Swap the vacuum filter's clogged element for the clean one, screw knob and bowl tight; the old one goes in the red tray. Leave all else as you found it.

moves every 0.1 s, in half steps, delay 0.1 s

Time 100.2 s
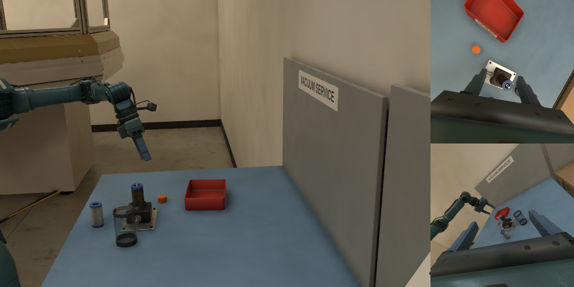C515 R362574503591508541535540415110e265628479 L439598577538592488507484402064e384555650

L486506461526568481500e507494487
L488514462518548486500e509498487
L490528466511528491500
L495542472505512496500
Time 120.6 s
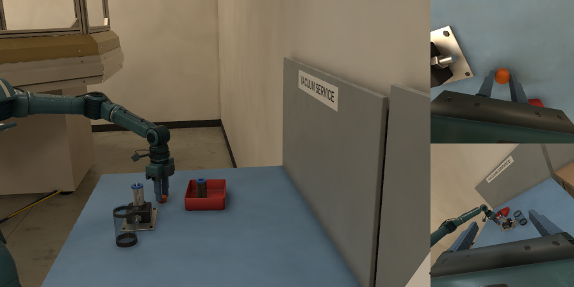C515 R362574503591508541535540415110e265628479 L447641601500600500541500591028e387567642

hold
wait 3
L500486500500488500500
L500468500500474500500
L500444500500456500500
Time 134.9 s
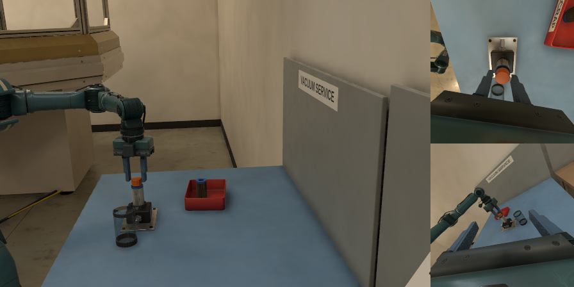C515 R362574503591508541535540415110e265628479 L434611567500600500600500503039e394559630

L500500500502384501500
L500500500500384500500
L500502500500384500500
L500500500500384500500e501500498
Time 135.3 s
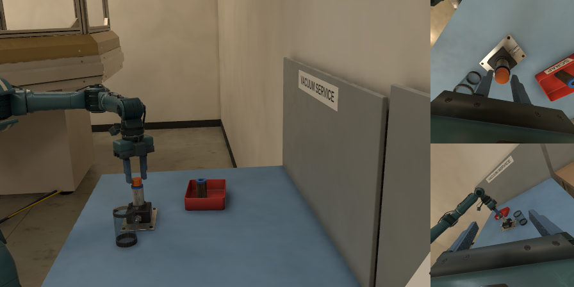C515 R362574503591508541535540415110e265628479 L434611567500600500556500583039e394560630

L500498500500384500500
L500498500500384500500
L499502502502384501500e500498500
L500500500500384500500
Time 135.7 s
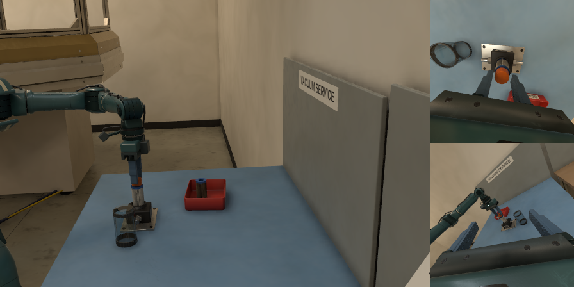C515 R362574503591508541535540415110e265628479 L434611567500600500487500599039e394560630

L501500498500384500500
L500500500500384500500
L500500500500384500500e501498498
L500500500500384500500
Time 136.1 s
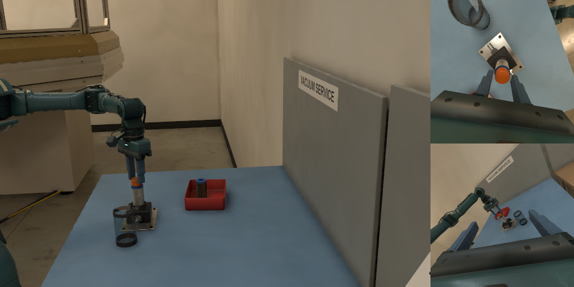C515 R362574503591508541535540415110e265628479 L434611567500600500418500557039e394560630

L500500500500392500481
L500500500500430500500
L500500500500480500500
L500500500500542500500
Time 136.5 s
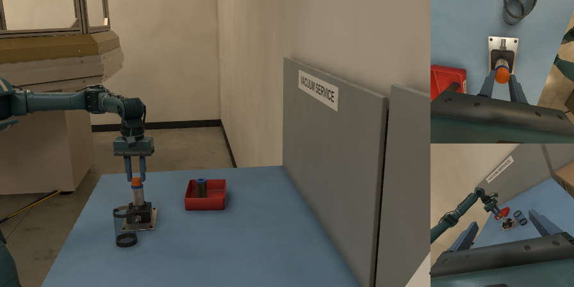C515 R362574503591508541535540415110e265628479 L434611567500600500401500513029e394560630

L500500500500588500500
L500500500500612500500e501496498
L500500500500616500500
L500500500500616500500
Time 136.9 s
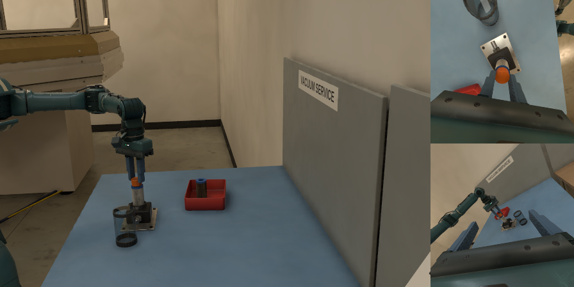C515 R362574503591508541535540415110e265628479 L434611567500600500431500573028e394560630

L498500499499616502500e500496500
L498500499499616502500
L498500499499616502500
L499500502498616499500
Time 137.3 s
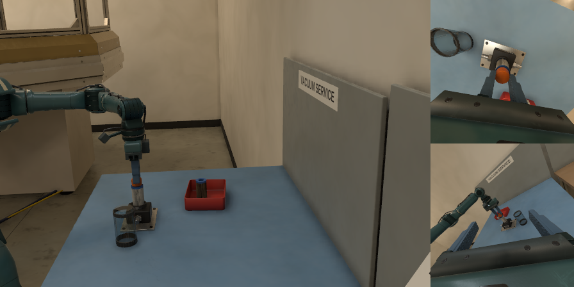C515 R362574503591508541535540415110e265628479 L434611566500600500518500598028e394560630

L499502502497616500500e498496506
L499502502499616502500
L499502502499616502500
L499502502499616502500
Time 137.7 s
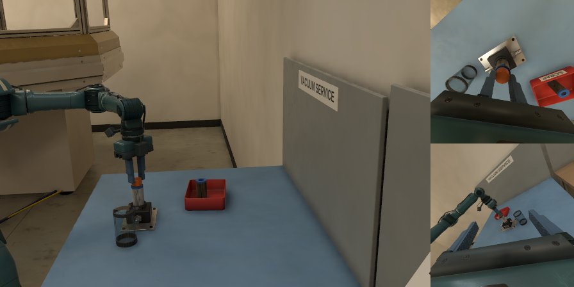C515 R362574503591508541535540415110e265628479 L434611566500600500579500561028e394559630

L499502502499618502500e501498498
L499502502500616500500
L499502502500616500500
L500502503500616500500
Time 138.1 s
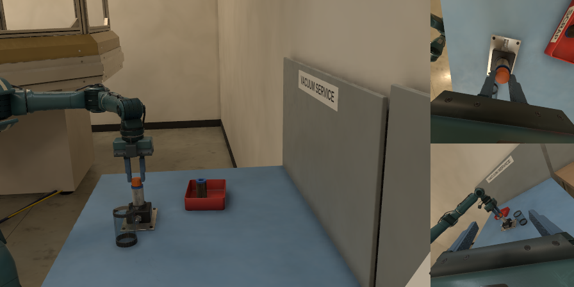C515 R362574503591508541535540415110e265628479 L434611566500600500596500472028e394559630

L500502503500616500500e501496498
Re501500498 L500502503500616500500
L500502503500614500500
L502502501500616500500e501498498
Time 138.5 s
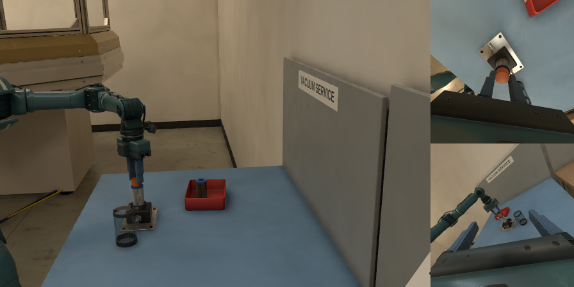C515 R362574503591508541535540415110e265628479 L434611566500600500553500415028e394559630

L502502501500618500500
L502502501500616500500
L502502501500616500500
L502502501500616500500e500498500
